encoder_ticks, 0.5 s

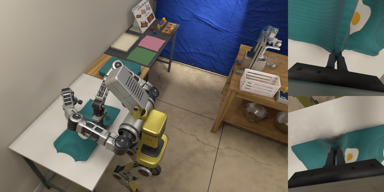R joints 120 4 -112 109 -65 64 93, 317 36 125, 0 0 -100, 0 100 0, 7. L joints 101 4 -109 52 -70 83 -136, 561 35 124, 0 0 -100, 0 100 0, 8. Torso joints 357. Base. Camera -283 756 1385, 25 -64 -73, -91 -41 4
3412,2096,771,3288,1304,2777,3108,7,3196,2094,810,2636,1251,2991,506,8,357,0,0,2048

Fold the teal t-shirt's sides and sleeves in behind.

3438,2035,842,3184,1374,2853,3086,6,3252,2171,827,2689,1263,3040,483,7,357,0,0,2048
